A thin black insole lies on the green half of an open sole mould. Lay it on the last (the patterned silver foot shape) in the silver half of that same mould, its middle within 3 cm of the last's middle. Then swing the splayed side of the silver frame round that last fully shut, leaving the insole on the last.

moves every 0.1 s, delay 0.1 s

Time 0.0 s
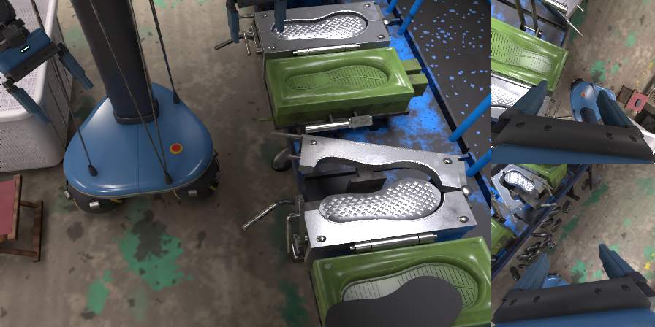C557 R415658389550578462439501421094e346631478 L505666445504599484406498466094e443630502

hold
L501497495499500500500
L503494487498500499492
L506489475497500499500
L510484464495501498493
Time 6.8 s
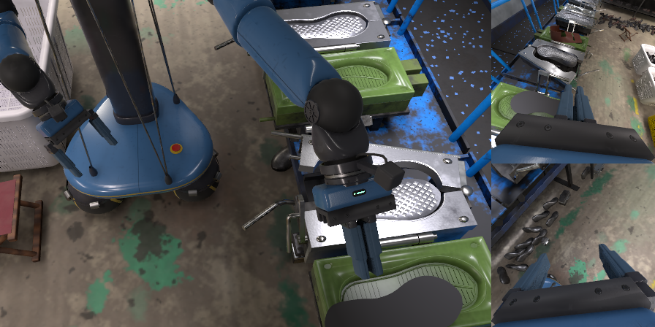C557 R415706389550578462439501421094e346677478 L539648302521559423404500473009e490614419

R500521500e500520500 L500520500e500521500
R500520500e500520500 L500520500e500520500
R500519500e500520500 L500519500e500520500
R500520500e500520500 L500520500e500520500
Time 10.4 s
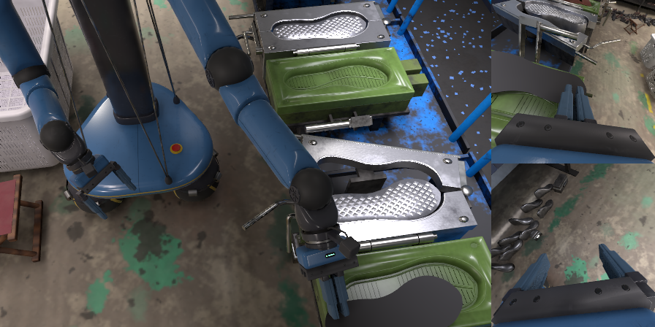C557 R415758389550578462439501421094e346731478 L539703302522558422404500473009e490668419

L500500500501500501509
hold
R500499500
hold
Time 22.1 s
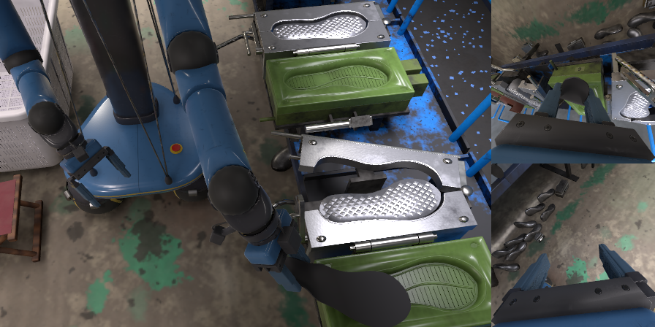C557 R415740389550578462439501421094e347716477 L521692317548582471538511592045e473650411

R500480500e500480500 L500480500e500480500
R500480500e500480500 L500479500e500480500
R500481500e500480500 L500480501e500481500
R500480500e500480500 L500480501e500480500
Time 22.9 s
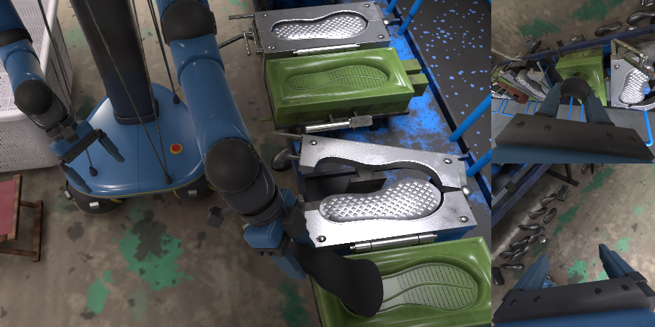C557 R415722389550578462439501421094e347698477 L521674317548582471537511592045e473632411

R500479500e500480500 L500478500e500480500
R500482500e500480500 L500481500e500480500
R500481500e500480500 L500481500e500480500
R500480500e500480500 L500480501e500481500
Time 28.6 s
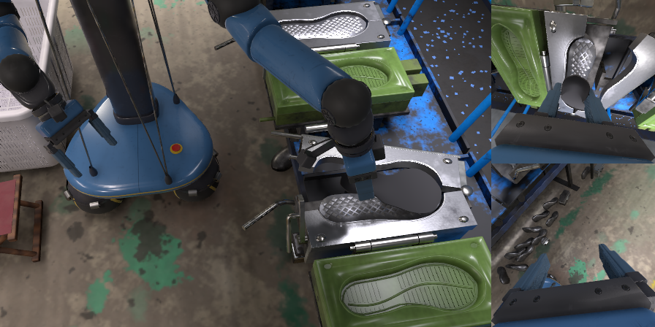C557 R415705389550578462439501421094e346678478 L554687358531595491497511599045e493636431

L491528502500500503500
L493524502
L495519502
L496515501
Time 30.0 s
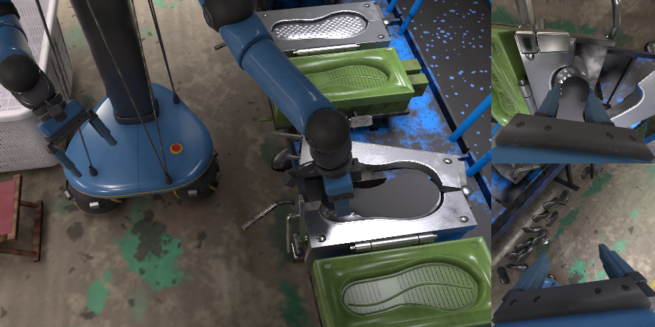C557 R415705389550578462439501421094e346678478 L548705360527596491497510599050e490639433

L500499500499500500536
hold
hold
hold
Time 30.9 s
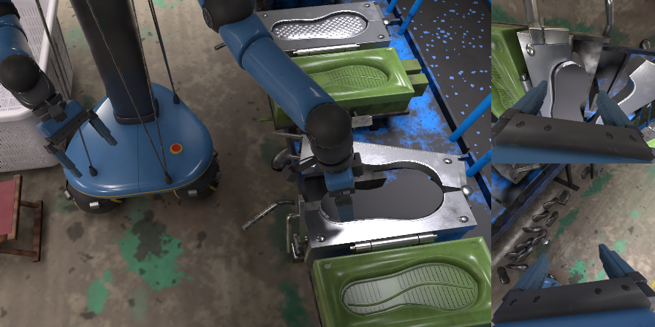C557 R415705388550578462439501421094e346678478 L548700362528596496497505600091e490640432

L483478536505502496460
L479488541502502497460
L477496545501501497460
L476499547501501498462
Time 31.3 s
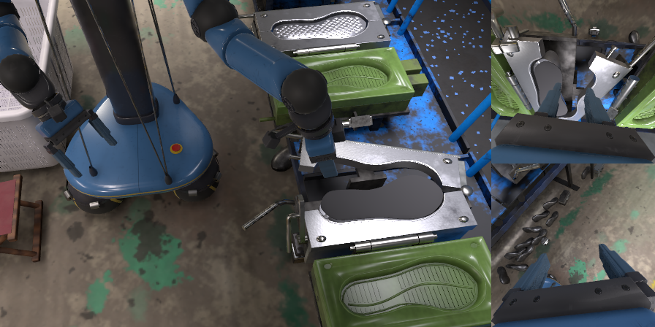C557 R415705389550578462439501421094e346678478 L540691378533594499500501600038e482655443

L475503547501502499500
L474507547
L474510546501501500500
L475511545501502501500
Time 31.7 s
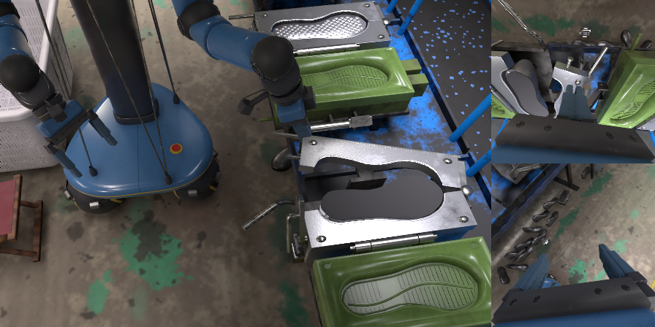C557 R415705389550578462439501421094e346678478 L529693399535594499502501600005e472669460

L481515539
L487521530500501501500
L494527517500500502500
L501529506501500502500
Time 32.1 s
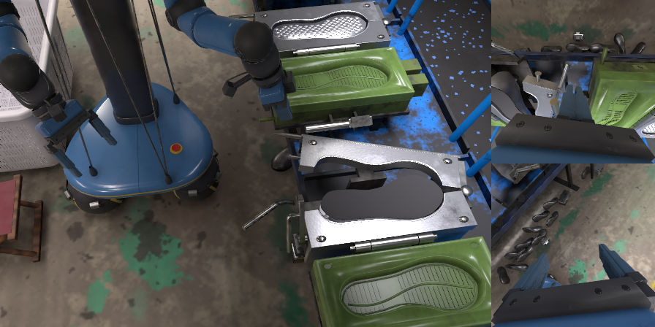C557 R415705389550578462439501421094e346678478 L522701414534594498505501600005e463676477

L504526501501500502500
L504521500500500502500
L503513500
hold
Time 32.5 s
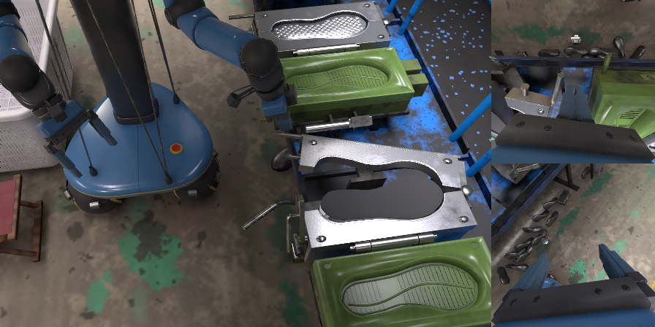C557 R415705388550578462439501421094e346678478 L523711415531595499504500600005e462676479

hold
hold
L497499492
L494499484
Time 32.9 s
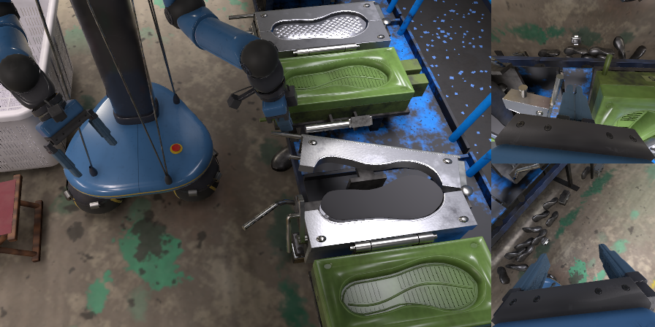C557 R415705389550578462439501421094e346678478 L523712414531595498504500600005e462676480

L493499478
L492499474
L491499470
L490499467
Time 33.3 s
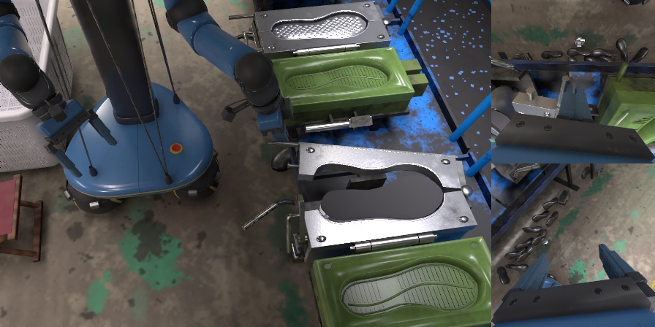C557 R415705389550578462439501421094e346678478 L520711404531595499504500600004e464675474

L490500465
L491500464
L493499470
L495499477
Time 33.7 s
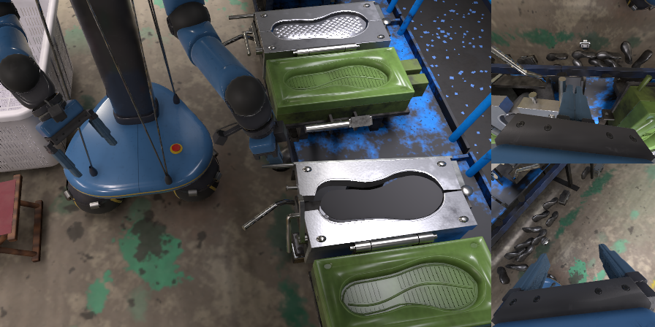C557 R415705389550578462439501421094e346678478 L516712389531595499504500600005e466671463

L497499484
L498499488
L499499489
L499500490
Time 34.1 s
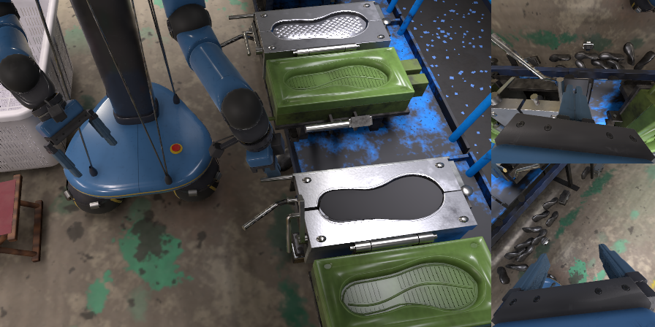C557 R415705389550578462439501421094e346678478 L514711382531595499504500600004e467668457

hold
L500500497
hold
hold
L497494502
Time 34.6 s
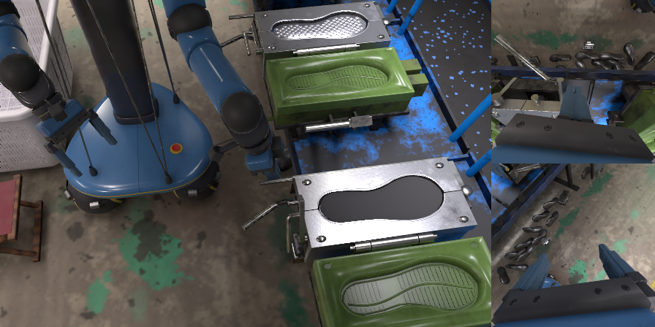C557 R415705389550578462439501421094e346678478 L514711381531595499504500600003e467667455

R500500500 L493486509
L488476517500500498500
L486468522500500495540
R500499501 L487463522500500493540
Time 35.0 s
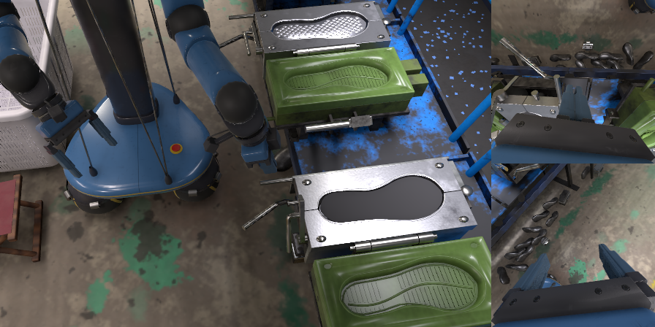C557 R415705388550578462439501421094e346678478 L511706384532595499504500600005e465669458

L489463518500500492540
L492470512500500493540
L496480507501500496540
L499490503501500498540
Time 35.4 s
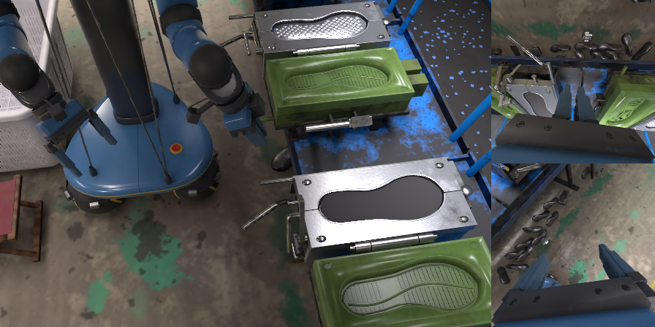C557 R415705389550578462439501421094e346678478 L506690392542591497505501600020e461672462

L500497501500500499540
L500500501500500500540
L500500501500500500540
L500500500500499500534
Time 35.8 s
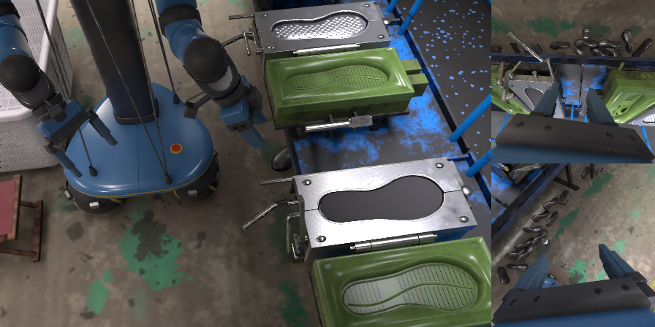C557 R415705389550578462439501421094e346678478 L506688393544590497505500600060e461672462

hold
hold
hold
hold
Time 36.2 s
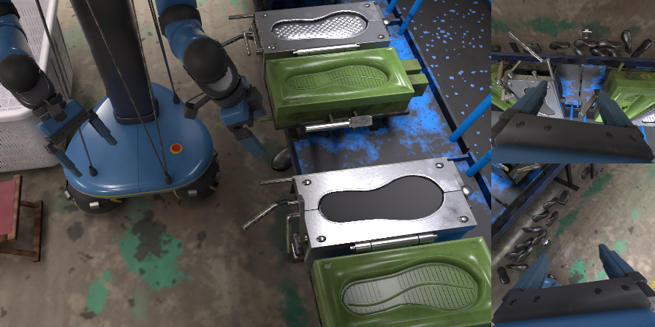C557 R415705389550578462439501421094e346678478 L506688392544590498504500600094e461672462

hold
hold
hold
hold
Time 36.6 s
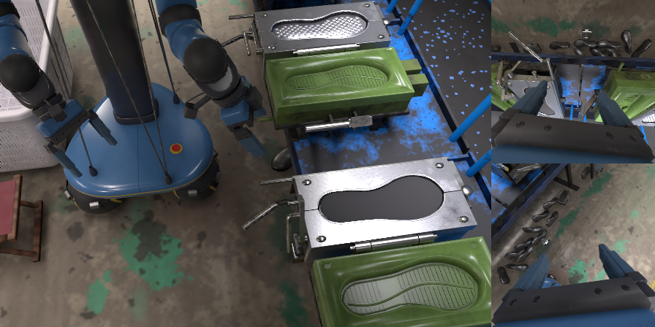C557 R415705389550578462439501421094e346678478 L506688393544590498504500600094e461672462

hold
hold
hold
hold
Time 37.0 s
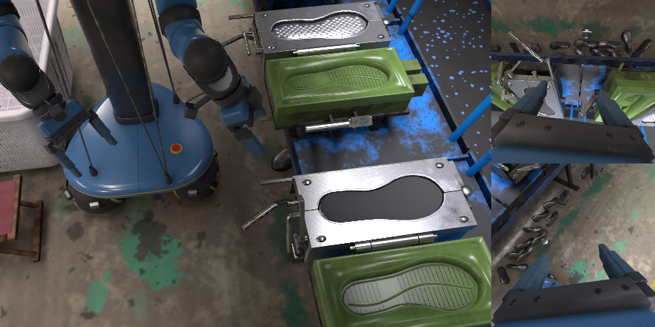C557 R415705389550578462439501421094e346678478 L506688392544590498504500600094e461672462

done
